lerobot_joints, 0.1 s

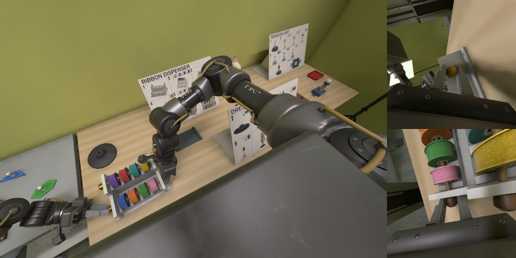R joints 79 8 -109 113 -56 -6 -81, 313 9 57, -26 27 -93, 96 6 -26, 26. L joints 30 57 -62 93 -66 45 59, 297 251 53, -36 -89 -27, 55 4 -84, 25. Torso joints 784. Base. Camera 115 -31 668, 51 -25 -83, -44 -90 0
{"right_j1.pos": 79.1, "right_j2.pos": 8.2, "right_j3.pos": -109.4, "right_j4.pos": 113.1, "right_j5.pos": -55.7, "right_j6.pos": -6.3, "right_j7.pos": -80.9, "right_grip.pos": 23, "left_j1.pos": 30.3, "left_j2.pos": 57.5, "left_j3.pos": -61.6, "left_j4.pos": 92.7, "left_j5.pos": -66.0, "left_j6.pos": 45.2, "left_j7.pos": 58.9, "left_grip.pos": 23, "t1.pos": 784.5, "forward.pos": 0.0, "left.pos": 0.0, "turn_left.pos": 0.0}

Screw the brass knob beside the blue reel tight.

{"right_j1.pos": 79.1, "right_j2.pos": 8.2, "right_j3.pos": -109.4, "right_j4.pos": 113.1, "right_j5.pos": -55.6, "right_j6.pos": -6.5, "right_j7.pos": -80.6, "right_grip.pos": 11, "left_j1.pos": 21.9, "left_j2.pos": 65.2, "left_j3.pos": -56.2, "left_j4.pos": 107.0, "left_j5.pos": -49.8, "left_j6.pos": 31.5, "left_j7.pos": 47.8, "left_grip.pos": 11, "t1.pos": 784.3, "forward.pos": 0.0, "left.pos": 0.1, "turn_left.pos": 0.0}
